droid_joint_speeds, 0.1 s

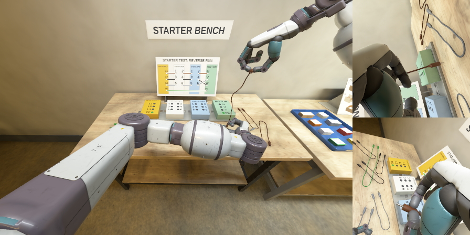R joints 98 62 -50 101 104 -86 -12, 657 -304 430, -6 4 -100, 59 81 -1, 0, tips 24 45 132, 28 70 135, 9 56 78. L joints 87 -2 -97 100 -5 -93 20, 646 -281 136, 79 44 -42, -51 86 -5, 11, tips 24 -36 133, 26 -80 135, 8 -54 93. Torso joints 506. Base. Head 0 43. Camera 181 1 621, 73 0 -68, 0 -100 0

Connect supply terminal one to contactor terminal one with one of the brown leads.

[-0.03, 0.00, -0.02, 0.02, -0.03, 0.05, 0.00, 1.00, 0.000, 0.000, 0.000, 0.000, 0.000, 0.000, 0.000, 0.000, 0.000, -0.40, -0.29, 0.27, -0.37, -0.36, 0.11, -0.33, 0.91, 0.000, 0.000, 0.000, 0.000, 0.000, 0.000, 0.000, 0.000, 0.000, -0.004, 0.000, 0.000, 0.00, 0.00, 0.00]
